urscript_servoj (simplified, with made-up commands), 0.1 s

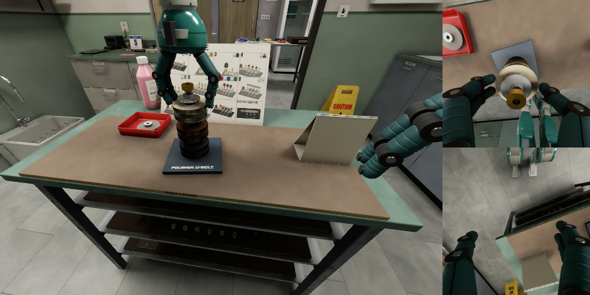R joints 97 56 -83 122 91 -79 -3, 370 -107 195, 0 0 -100, 0 100 0, 126, tips 0 -75 146, 12 74 147, -12 74 147. L joints 64 64 -47 105 79 -96 150, 462 267 173, 0 1 -100, 17 -99 -1, 72, tips 0 47 146, 12 -42 147, -12 -43 147. Torso joints 468. Base. Camera 184 41 306, 70 38 -60, 47 -88 0
right: servoj([1.6994, 0.9793, -1.4471, 2.1311, 1.5825, -1.3738, -0.0606])
right: rq_move(0)
right: set_thumb([0.000, -0.075, 0.146])
right: set_index([0.012, 0.074, 0.147])
right: set_middle([-0.012, 0.074, 0.147])
left: servoj([1.1145, 1.1200, -0.8154, 1.8296, 1.3846, -1.6735, 2.6215])
left: rq_move(109)
left: set_thumb([0.000, 0.047, 0.146])
left: set_index([0.012, -0.042, 0.147])
left: set_middle([-0.012, -0.043, 0.147])
set_torso([0.468])
set_base([0.000, 0.000, 0.0000])

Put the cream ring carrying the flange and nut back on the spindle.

left: servoj([1.1322, 1.1201, -0.8085, 1.8298, 1.3987, -1.6966, 2.6491])
left: rq_move(85)
left: set_thumb([0.000, 0.051, 0.146])
left: set_index([0.012, -0.050, 0.146])
left: set_middle([-0.012, -0.050, 0.147])
